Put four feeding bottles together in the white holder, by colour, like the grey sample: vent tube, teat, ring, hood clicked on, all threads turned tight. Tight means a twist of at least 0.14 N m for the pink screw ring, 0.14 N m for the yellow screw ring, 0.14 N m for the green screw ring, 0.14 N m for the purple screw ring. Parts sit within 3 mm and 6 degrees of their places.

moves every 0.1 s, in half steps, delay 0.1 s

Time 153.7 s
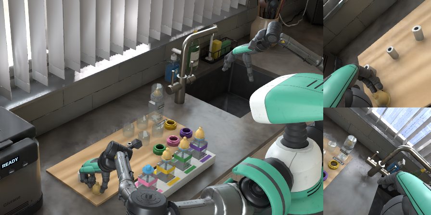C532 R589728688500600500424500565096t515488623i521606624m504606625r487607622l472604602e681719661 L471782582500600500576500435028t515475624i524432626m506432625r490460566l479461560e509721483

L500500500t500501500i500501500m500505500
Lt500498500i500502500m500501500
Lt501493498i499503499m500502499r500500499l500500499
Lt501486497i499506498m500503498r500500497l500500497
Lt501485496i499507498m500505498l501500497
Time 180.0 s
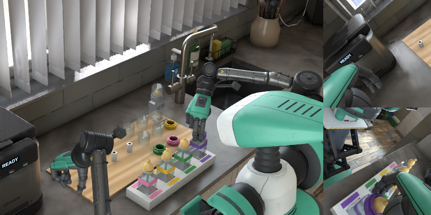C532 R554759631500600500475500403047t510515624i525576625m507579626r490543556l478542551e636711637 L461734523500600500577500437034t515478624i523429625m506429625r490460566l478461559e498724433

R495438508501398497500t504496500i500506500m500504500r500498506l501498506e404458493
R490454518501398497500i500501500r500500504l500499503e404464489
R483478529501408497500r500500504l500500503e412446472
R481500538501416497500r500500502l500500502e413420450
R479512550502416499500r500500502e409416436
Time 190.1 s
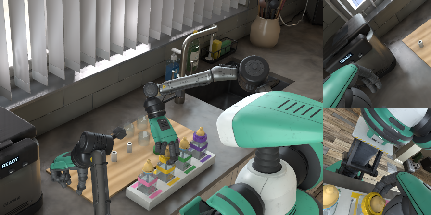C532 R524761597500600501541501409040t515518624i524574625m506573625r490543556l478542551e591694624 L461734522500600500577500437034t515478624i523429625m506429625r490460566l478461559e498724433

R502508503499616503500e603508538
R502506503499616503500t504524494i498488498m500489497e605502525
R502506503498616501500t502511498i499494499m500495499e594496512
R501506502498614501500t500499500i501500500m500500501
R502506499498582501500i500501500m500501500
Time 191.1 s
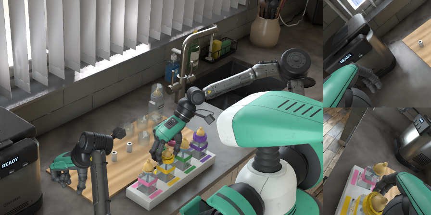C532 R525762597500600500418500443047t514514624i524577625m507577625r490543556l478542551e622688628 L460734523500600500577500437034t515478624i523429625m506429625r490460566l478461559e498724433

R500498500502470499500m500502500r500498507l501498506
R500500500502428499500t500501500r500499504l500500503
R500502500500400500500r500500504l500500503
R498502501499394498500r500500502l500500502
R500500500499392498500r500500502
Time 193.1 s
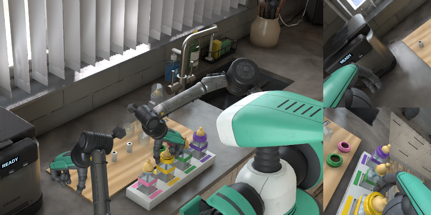C532 R524762597500600500572500569052t515513624i524580625m507580625r490540566l478539560e579692614 L460734523500600500577500437034t515478624i523429625m506429625r490460566l478461559e498724433

R500498500502394499500
R500498500500394500500t500501500i500499500m500499500
R500500500500394500500t500505500i500495500m500495500e575498545
R501498502502394499500
R503498501502424499500t500505500i500495500m500495500
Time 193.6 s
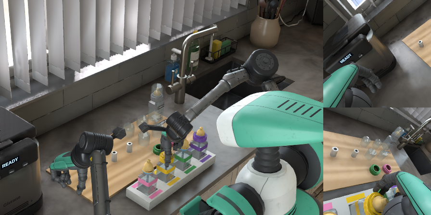C532 R524762597500600500484500599050t515514624i524579625m507579625r490540566l478539560e594686620 L461734522500600500577500437034t515478624i523429625m506429625r490460566l478461559e498724433

R502498499500466500500t500499500i500496500m500499500
R499500498500504500500t499500500i499500500m500499500
R497500499500528500500t500511499i499496500m500495499r500500498l500500499
R500500500498558501500t501522496i499492499m499490497r500500497l501500497
R500500500498588501500t503527494i499488498m499487496e434490458
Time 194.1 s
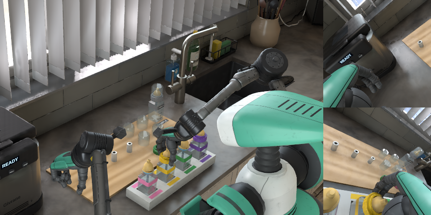C532 R525762597500600500459500591044t515516624i523575625m506576626r490540566l478539560e599687623 L461734523500600500577500437034t515478624i523429625m506429625r490460566l478461559e498724433

R500502500498606501500r500500497l501501497
R500502500500612500500t503526494i499486497m500485496r500500497l501501497
R500502500500612500500e438512463
R500502500500612500500r500500497l500500498
R500502500498612501500m500486496r500500497l500500498
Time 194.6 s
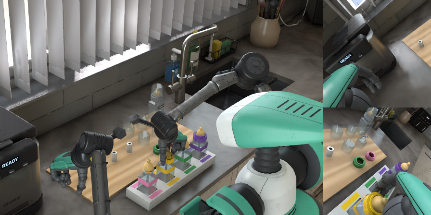C532 R525762597499600501546500589041t515518624i524574625m506575625r490540561l479540555e583687613 L460734522500600500577500437034t515478624i523429625m506429625r490460566l478461559e498724433

R500502500497612499500
R500502500498610501500t503526493r500501497l500501498e481520500
R500502500498610501500
R501502502499612503500
R499502503498612501500e520512528
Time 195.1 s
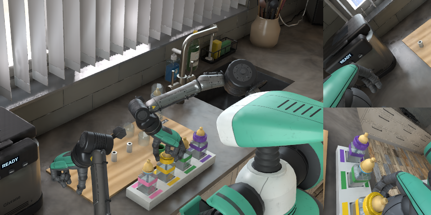C532 R525762597500600501600500510041t515519624i525574625m506575625r490541557l479541552e576693612 L461734523500600500577500437034t515478624i523429625m506429625r490460566l478461559e498724433

R499502503499612503500r499501499l500501499
R499502503499612503500
R501502502499612503500
R501502502499612503500r500502499e578500551
R501502502499612503500e590508555
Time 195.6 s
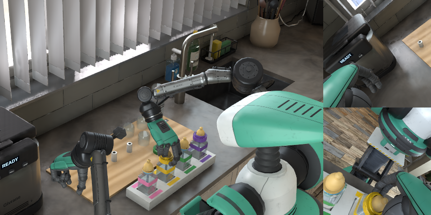C532 R525762597501600501562500421041t515519624i525574625m506575625r490542556l478542551e585694620 L461734522500600500577500437034t515478624i523429625m506429625r490460566l478461559e498724433

R499502503500610504500
R501502502499580503500e574502529
R501502502499536503500
R498502501501508502500t506526494
hold
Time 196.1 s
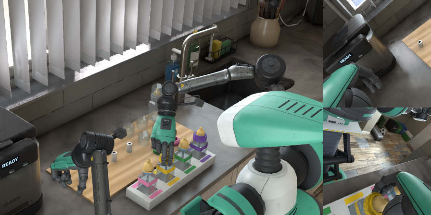C532 R525762597500600499491499400040t512519624i525574625m506575625r490543556l478542551e603695629 L461734522500600500577500437034t515478624i523429625m506429625r490460566l478461559e498725433

Rt507524495i497488498m500487497
R499500503501504502500t502511498i498495499m500494498
R499502503501510502500t499500500i500501500m500501500
R498502501501512502500t499499500
R500500500503508501500
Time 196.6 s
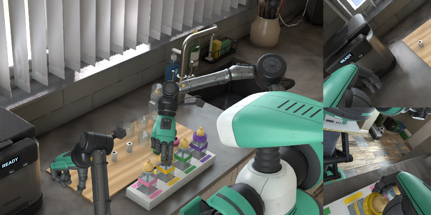C532 R525762597500600499488499401042t512518624i525575625m507576625r490543556l478542551e604695630 L461734522500600500577500437034t515478624i523429625m506429625r490460566l478461559e498724433

R500492500502492499500t500499500i500501500m500501500
R500482500500470500500t501498500i500502500m500503500
R500466500500442500500t502492500i499509500m500509500r500498504l500499503
R501452502502418499500t503491500i499510500
R500450507502404499500t502493500i499507500r500498507l501498506
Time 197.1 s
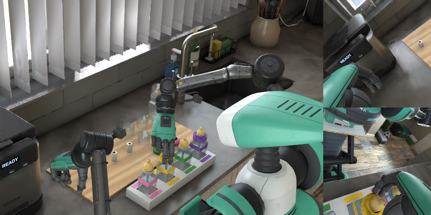C532 R525759597500600500506500400050t513514624i525578625m507579625r490543556l478542551e600695629 L461734523500600500577500437034t515478624i523429625m506429625r490460566l478461559e498724433

R497456514502396499500t501498500l500499503
R497468525501394497500r500500503l500500503e428504460
R497480537501394497500r500500502l500500502e438502461
R497494549501394497500r500500502e452478449
R495504557503394498500r500500502e467456438
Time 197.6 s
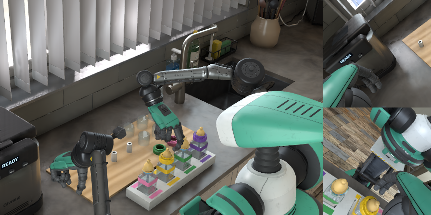C532 R524749602499600500582501442062t514508624i524585625m507585625r490541563l478540557e583696620 L460734522500600500577500437034t515478624i523429625m506429625r490460566l478461559e498724433

R496508561503394498500r500500502l501500501e482460452
R495508564503392498500e500478481
R495510564502392499500e518484503
R494510567502394499500l500499501e534484514
R494510567503394501500e547482523
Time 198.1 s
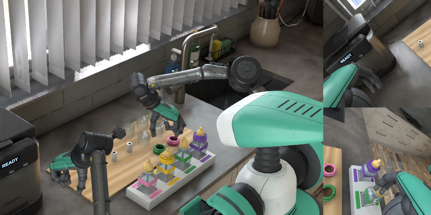C532 R523751618500600499595500532062t514508624i524585625m507585625r490541566l479540559e580689613 L460734522500600500577500437034t515478624i523429625m506429625r490460566l478461559e498724433

R495508564503392501500
R496510561503392501500
R494514560503394501500
R496528554503406501500
R496546547503422501500e564532547
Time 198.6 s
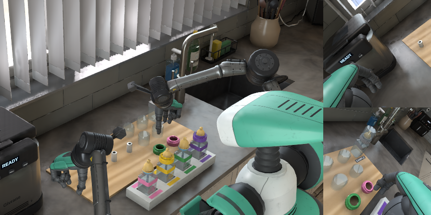C532 R521754634500600499530501595062t514508624i524585625m507585625r490541566l479539559e596687622 L461734522500600500577500437034t515478624i523429625m506429625r490460566l478461559e498724433

R497570533503450501500e535546542
R498588515
R499584503501494502500
R499562498e491542520
R502534499e499534517
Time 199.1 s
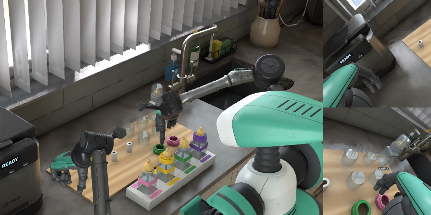C532 R520772641500600501492499600062t514508624i524585625m507585625r490541566l479539559e602696630 L461734523500600500577500437034t515478624i523429625m506429625r490460566l478461559e498724433

R503514501
R500502500500500500500
hold
hold
R500510500
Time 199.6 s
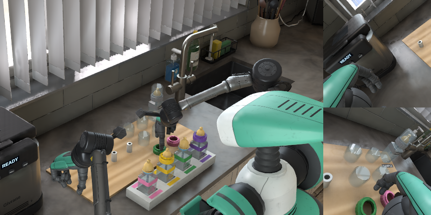C532 R520776641500600501492499600062t514508624i524585625m507585625r490541566l479539559e602701632 L461734523500600500577500437034t515478624i523429625m506429625r490460566l478461559e498724433

R503526501t501501500i499498500m500499500
R503536501t501505500i499494500m500495500
R500536500
R500526500t500505500i500495500m500495500
R500514500t500504500i500495500m500495500
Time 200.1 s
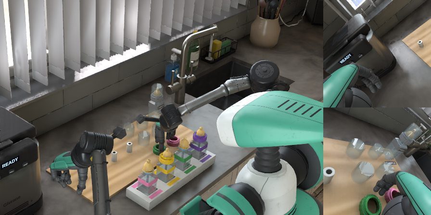C532 R521783641500600501492499600054t515512624i523581625m507582625r490541566l479539559e601703633 L461734523500600500577500437034t515478624i523429625m506429625r490460566l478461559e498724433

Rt500504500i500495500m500495500
Rt500504500i500495500m500495500
Rt500504500i500495500m500495500
R500500500t500499500i500501500m500495500
Rt500507499i500498500m500497499
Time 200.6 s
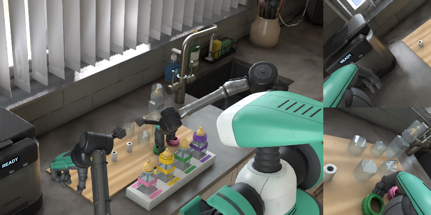C532 R521785641500600501492499600044t515515625i524575625m507575626r490541566l479539559e600704633 L461734523500600500577500437034t515478624i523429625m506429625r490460566l478461559e498724433

Rt501517497i499493499m500494498r500500497l501501498
Rt502528494i499488498m499490496
Ri499488497m499488496r500500497l501500497
Rt502526494i499486497m499486496r500500497l500500498
Rm500486496r500500497l500500498
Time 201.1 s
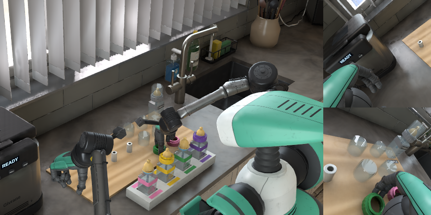C532 R520785641500600501492499600041t515518624i524574625m506574625r490541563l479539557e600704633 L461734523500600500577500437034t515478624i523429625m506429625r490460566l478461559e498724433

Rr500500497l500500498
R502498499r500500497l501501498
hold
Rm500487496r500501497l500501498
hold
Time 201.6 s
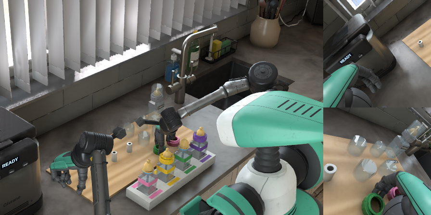C532 R521785641500600501492499600041t515518624i524574625m506573625r490541559l479540554e600704633 L461734523500600500577500437034t515478624i523429625m506429625r490460566l478461559e498724433

hold
R500480500r499501498l500501498
R502456499
R502426499
R502404499
